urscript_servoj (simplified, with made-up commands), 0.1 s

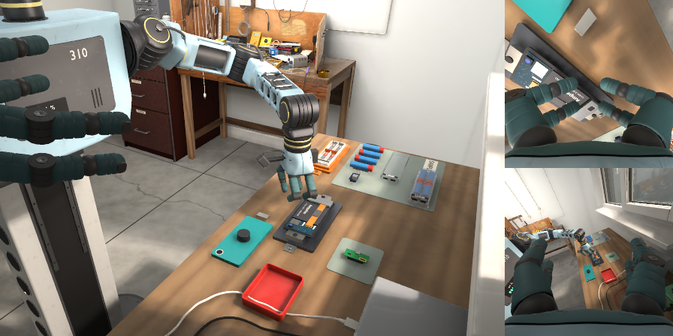R joints 38 52 -2 105 130 -76 65, 454 -185 430, 14 98 -11, 94 -17 -28, 112, tips 19 -66 131, 19 66 131, -19 66 131, -19 -66 131. L joints 38 69 -51 112 70 -85 -5, 421 323 37, 2 1 -100, -73 68 -1, 25, tips 19 21 109, 19 -21 109, -19 -20 109, -19 21 109. Torso joints 661. Base. Camera 740 -343 531, -48 73 -49, 83 55 1
right: servoj([0.6656, 0.8989, -0.0396, 1.8336, 2.2630, -1.3289, 1.1387])
right: rq_move(0)
right: set_thumb([0.019, -0.066, 0.131])
right: set_index([0.019, 0.066, 0.131])
right: set_middle([-0.019, 0.066, 0.131])
right: set_ring([-0.019, -0.066, 0.131])
left: servoj([0.6639, 1.2045, -0.8871, 1.9515, 1.2160, -1.4920, -0.0949])
left: rq_move(198)
left: set_thumb([0.019, 0.021, 0.109])
left: set_index([0.019, -0.021, 0.109])
left: set_middle([-0.019, -0.020, 0.109])
left: set_ring([-0.019, 0.021, 0.109])
set_torso([0.661])
set_base([0.000, 0.000, 0.0000])

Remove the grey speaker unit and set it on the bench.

left: servoj([0.7253, 1.1606, -0.9035, 1.8121, 1.2312, -1.5085, -0.5999])
left: set_ring([-0.019, 0.020, 0.109])
set_base([0.000, 0.000, 0.0001])
